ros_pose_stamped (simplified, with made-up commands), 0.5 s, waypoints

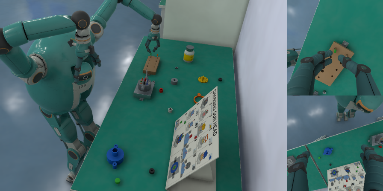R 322 -187 395, 0 0 -100, 0 100 0, 126, tips 0 -75 146, 12 74 147, -12 74 147. L 268 595 91, -9 -2 -100, 75 66 -8, 13, tips 0 16 146, 12 -14 146, -12 -15 146. Base. Camera 967 -936 1067, -34 69 -64, 89 46 3
right_pose: {position: {x: 0.3221, y: -0.1870, z: 0.3948}, orientation: {x: 0.000, y: 1.000, z: 0.000, w: 0.002}}
right_gripper: {position: 0.1261}
right_thumb: {thumb_x: 0.0000, thumb_y: -0.0749, thumb_z: 0.1456}
right_index: {index_x: 0.0115, index_y: 0.0736, index_z: 0.1467}
right_middle: {middle_x: -0.0115, middle_y: 0.0736, middle_z: 0.1467}
left_pose: {position: {x: 0.2680, y: 0.5954, z: 0.0908}, orientation: {x: -0.412, y: -0.910, z: 0.026, w: 0.037}}
left_gripper: {position: 0.0131}
left_thumb: {thumb_x: 0.0000, thumb_y: 0.0155, thumb_z: 0.1457}
left_index: {index_x: 0.0115, index_y: -0.0144, index_z: 0.1465}
left_middle: {middle_x: -0.0115, middle_y: -0.0149, middle_z: 0.1465}
base: {forward: 0.0000, left: 0.0000, turn_left: 0.000}

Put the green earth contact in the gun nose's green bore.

right_pose: {position: {x: 0.3220, y: -0.1871, z: 0.3951}, orientation: {x: 0.000, y: 1.000, z: 0.000, w: 0.002}}
left_pose: {position: {x: 0.2666, y: 0.5954, z: 0.0655}, orientation: {x: -0.412, y: -0.910, z: 0.025, w: 0.038}}
left_gripper: {position: 0.0125}
left_thumb: {thumb_x: 0.0000, thumb_y: 0.0157, thumb_z: 0.1449}
left_index: {index_x: 0.0115, index_y: -0.0148, index_z: 0.1466}
left_middle: {middle_x: -0.0115, middle_y: -0.0142, middle_z: 0.1464}
